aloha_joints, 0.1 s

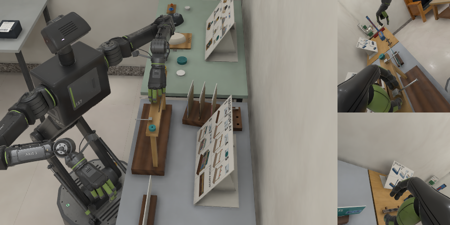R joints 111 70 -100 117 55 -58 58, 540 -300 311, 34 0 -94, 94 0 34, 40, tips 15 19 124, 23 75 125, 6 74 125, -10 40 66, -22 40 59. L joints 98 81 -76 137 106 -64 2, 322 195 291, 2 -5 -100, -56 83 -5, 27, tips 15 -26 124, 24 -68 125, 6 -68 125, -10 -41 62, -21 -40 56. Torso joints 392. Base. Camera 1250 -750 1508, -47 53 -71, 77 64 -4
[1.710, 1.417, -1.323, 2.391, 1.858, -1.119, 0.041, 0.28, 0.015, -0.026, 0.124, 0.024, -0.068, 0.125, 0.006, -0.068, 0.125, -0.010, -0.041, 0.062, -0.021, -0.040, 0.056, 1.930, 1.228, -1.751, 2.038, 0.952, -1.013, 1.013, 0.42, 0.015, 0.019, 0.124, 0.023, 0.075, 0.125, 0.006, 0.074, 0.125, -0.010, 0.040, 0.066, -0.022, 0.040, 0.059, 0.392, 0.000, 0.000, 0.000]

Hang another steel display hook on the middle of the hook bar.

[1.708, 1.419, -1.325, 2.393, 1.857, -1.117, 0.038, 0.34, 0.014, -0.020, 0.125, 0.024, -0.068, 0.125, 0.006, -0.068, 0.125, -0.010, -0.041, 0.066, -0.022, -0.040, 0.058, 1.930, 1.228, -1.751, 2.038, 0.952, -1.013, 1.013, 0.42, 0.015, 0.019, 0.124, 0.023, 0.075, 0.125, 0.006, 0.075, 0.125, -0.010, 0.041, 0.065, -0.021, 0.040, 0.059, 0.392, 0.000, 0.000, 0.000]
